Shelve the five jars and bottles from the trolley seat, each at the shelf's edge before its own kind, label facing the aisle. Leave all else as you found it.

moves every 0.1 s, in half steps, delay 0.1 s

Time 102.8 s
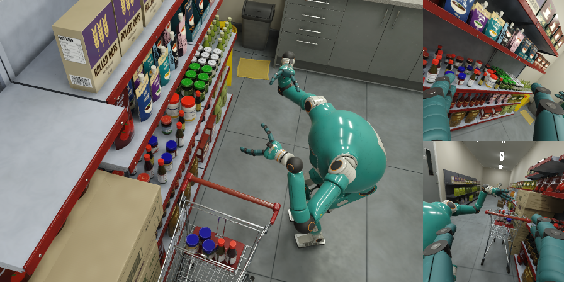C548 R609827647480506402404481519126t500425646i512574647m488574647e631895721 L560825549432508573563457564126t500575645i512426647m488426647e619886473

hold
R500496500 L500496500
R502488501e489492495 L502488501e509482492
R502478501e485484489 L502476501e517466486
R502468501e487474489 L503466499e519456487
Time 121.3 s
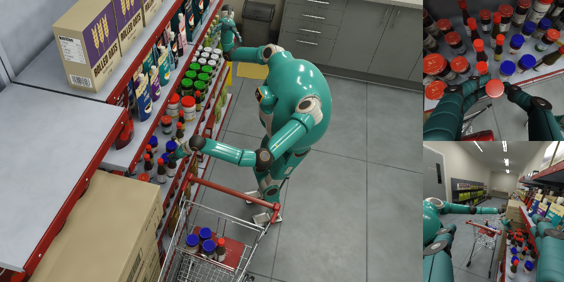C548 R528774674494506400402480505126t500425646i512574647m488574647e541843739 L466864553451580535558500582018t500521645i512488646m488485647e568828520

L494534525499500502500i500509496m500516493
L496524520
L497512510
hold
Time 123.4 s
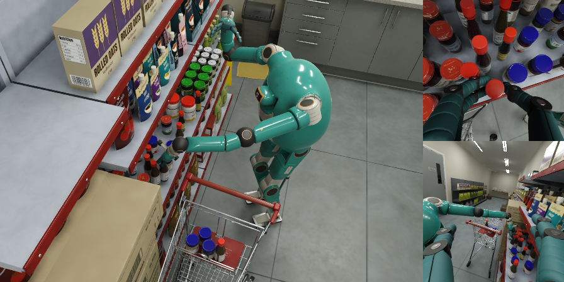C548 R528774674494506400402480505126t500425646i512574647m488574647e541843739 L453875555460586532558497581018t500521645i512488646m488485646e551822544

hold
L504500501
hold
hold
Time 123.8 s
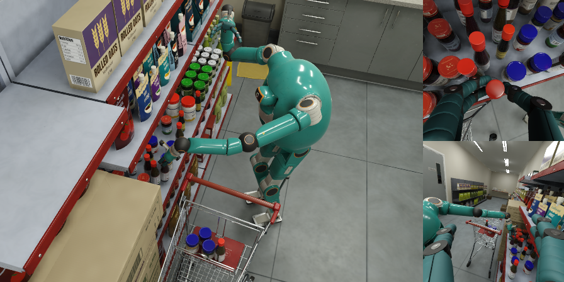C548 R528774674494506400402480505126t500425646i512574647m488574647e541843739 L454875556460586532558497581018t500521645i512488646m488485646e553824540

hold
L498502499497498495500
L497508501497498491500
L499510502498500493500
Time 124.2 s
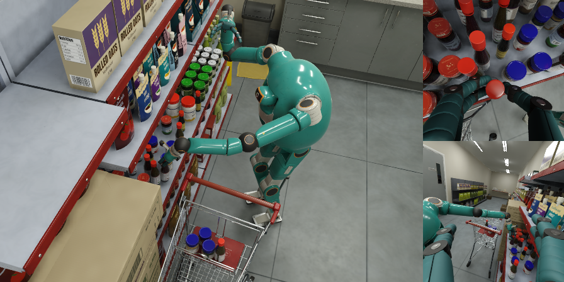C548 R528774673494506400402480505126t500425646i512574647m488574647e541843739 L455876555460586532558497581018t500521645i512488646m488485646e552824541

L502508501
L503508499i500508497
hold
hold
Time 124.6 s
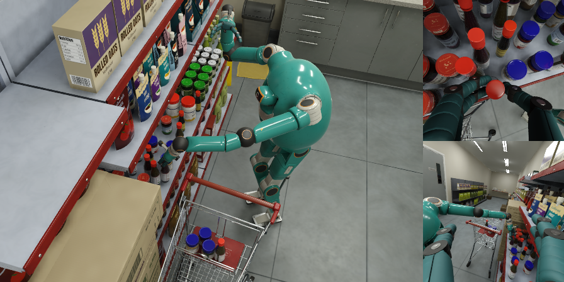C548 R528774674494506400402480505126t500425646i512574647m488574647e541843739 L454877556463588531558496582018t500521645i512488646m488485646e550822546

hold
L503506499t500488496i500506498m500513495
Lt500495498i500502499m500505498
Lt500501500i500499500m500499500
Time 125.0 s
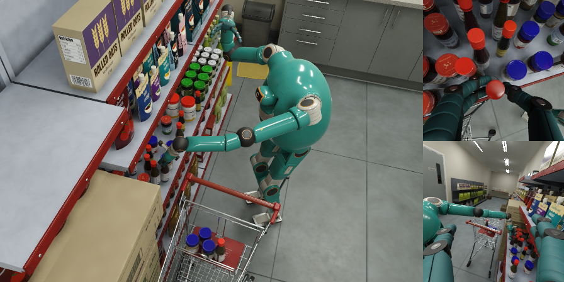C548 R528774674494506400402481505126t500425646i512574647m488574647e541844739 L454877556463588531558496582018t500521645i512488646m488485646e550822546

L501506498t500502500i500498500m500498500
Lt500503500i500497500m500497500
Lt500504500i500496500m500496500
Lt500508500i500485500m500488500
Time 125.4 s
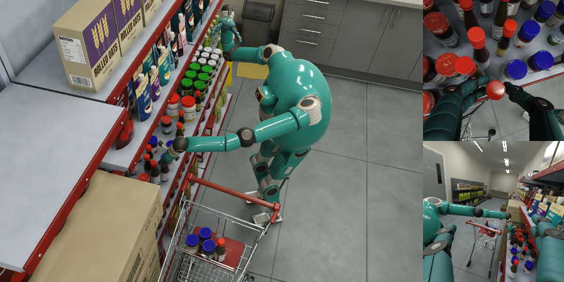C548 R528774674494506400402480505126t500425646i512574647m488574647e541843739 L454877556464588530558496582022t500524645i512487646m488483646e550822546

Lt500506500m500490500
Lt500501500i500490500m500493500
Li500497500
Li500499501
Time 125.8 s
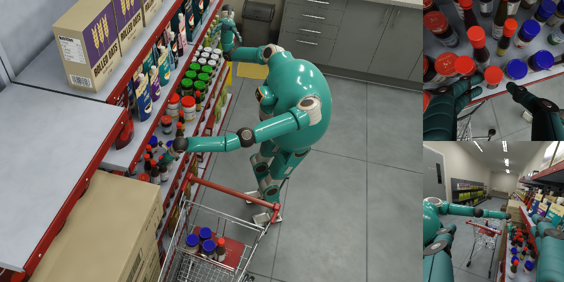C548 R528774674494506400402480505126t500425646i512574647m488574647e541843739 L454877556464588530558496582041t500531645i512473646m488473646e550822546

hold
hold
hold
hold
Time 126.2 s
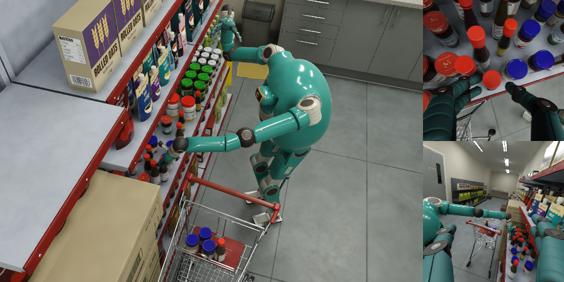C548 R528774674494506400402480505126t500425646i512574647m488574647e541843739 L454877555464588530558496582040t500529645i512472647m488472646e550822546

hold
hold
hold
hold
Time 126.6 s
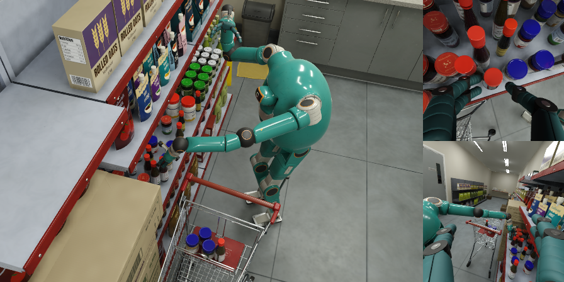C548 R528774674494506400402480505126t500425646i512574647m488574647e541843739 L454877555464588530558496582040t500529645i512472647m488472646e550822546

hold
hold
hold
hold
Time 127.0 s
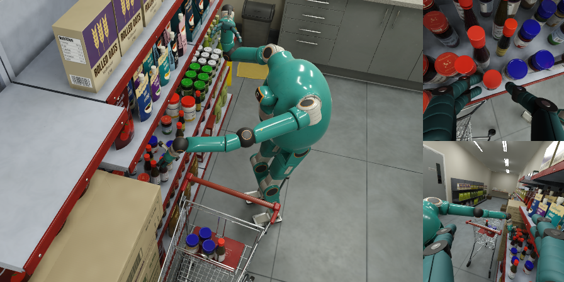C548 R528774674494506400402480505126t500425646i512574647m488574647e541843739 L454877555464588530558496582040t500529645i512472647m488472646e550822546

hold
hold
hold
hold
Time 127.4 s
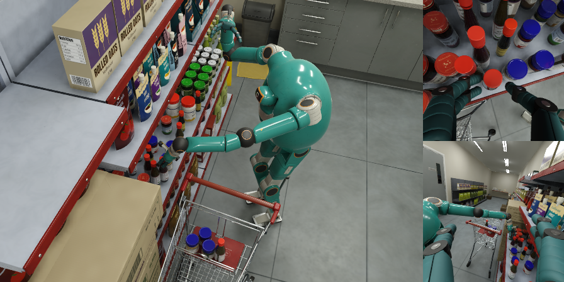C548 R528774674494506400402480505126t500425646i512574647m488574647e541843739 L454877555464588530558496582040t500529645i512472647m488472646e550822546

hold
hold
hold
hold
